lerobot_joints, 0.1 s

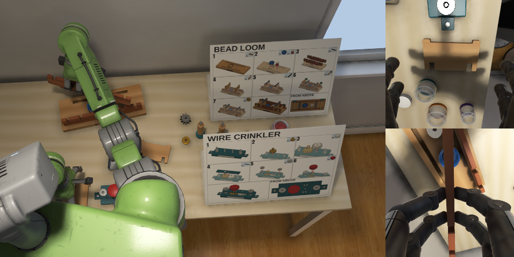R joints -23 43 9 61 68 -143 -81, 594 67 170, -3 19 -98, -96 26 8, 3, tips 19 -9 146, 18 10 146, -18 11 146, -18 -8 146. L joints -32 -61 65 104 52 -138 82, 256 93 91, 1 1 -100, -100 5 -1, 126, tips 18 73 146, 18 -73 147, -18 -73 147, -18 73 147. Torso joints 742. Base. Camera -103 -269 1469, 37 -2 -93, -6 -100 0
{"right_j1.pos": -22.5, "right_j2.pos": 43.0, "right_j3.pos": 9.1, "right_j4.pos": 61.3, "right_j5.pos": 67.7, "right_j6.pos": -142.8, "right_j7.pos": -81.3, "right_grip.pos": 2, "right_thumb_x.pos": 18.7, "right_thumb_y.pos": -8.5, "right_thumb_z.pos": 145.7, "right_index_x.pos": 18.4, "right_index_y.pos": 10.3, "right_index_z.pos": 146.1, "right_middle_x.pos": -18.4, "right_middle_y.pos": 10.6, "right_middle_z.pos": 145.7, "right_ring_x.pos": -18.4, "right_ring_y.pos": -8.3, "right_ring_z.pos": 146.0, "left_j1.pos": -32.1, "left_j2.pos": -61.0, "left_j3.pos": 65.3, "left_j4.pos": 104.0, "left_j5.pos": 51.8, "left_j6.pos": -138.2, "left_j7.pos": 81.8, "left_grip.pos": 100, "left_thumb_x.pos": 18.4, "left_thumb_y.pos": 72.6, "left_thumb_z.pos": 146.5, "left_index_x.pos": 18.4, "left_index_y.pos": -72.9, "left_index_z.pos": 146.7, "left_middle_x.pos": -18.4, "left_middle_y.pos": -72.9, "left_middle_z.pos": 146.7, "left_ring_x.pos": -18.4, "left_ring_y.pos": 72.7, "left_ring_z.pos": 147.0, "t1.pos": 741.8, "forward.pos": 0.0, "left.pos": 0.0, "turn_left.pos": 0.0}

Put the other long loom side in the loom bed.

{"right_j1.pos": -24.5, "right_j2.pos": 48.6, "right_j3.pos": 1.1, "right_j4.pos": 57.3, "right_j5.pos": 54.9, "right_j6.pos": -134.1, "right_j7.pos": -103.1, "right_grip.pos": 0, "right_thumb_x.pos": 18.7, "right_thumb_y.pos": 22.5, "right_thumb_z.pos": 124.7, "right_index_x.pos": 18.4, "right_index_y.pos": -33.6, "right_index_z.pos": 110.2, "right_middle_x.pos": -18.4, "right_middle_y.pos": -32.8, "right_middle_z.pos": 112.4, "right_ring_x.pos": -18.4, "right_ring_y.pos": 34.7, "right_ring_z.pos": 112.1, "left_j1.pos": -31.5, "left_j2.pos": -60.0, "left_j3.pos": 63.1, "left_j4.pos": 104.0, "left_j5.pos": 51.0, "left_j6.pos": -136.0, "left_j7.pos": 79.6, "left_grip.pos": 100, "left_thumb_x.pos": 18.4, "left_thumb_y.pos": 73.2, "left_thumb_z.pos": 146.4, "left_index_x.pos": 18.4, "left_index_y.pos": -72.8, "left_index_z.pos": 146.7, "left_middle_x.pos": -18.4, "left_middle_y.pos": -72.8, "left_middle_z.pos": 146.8, "left_ring_x.pos": -18.4, "left_ring_y.pos": 73.2, "left_ring_z.pos": 147.2, "t1.pos": 741.9, "forward.pos": -0.1, "left.pos": 0.0, "turn_left.pos": 0.0}
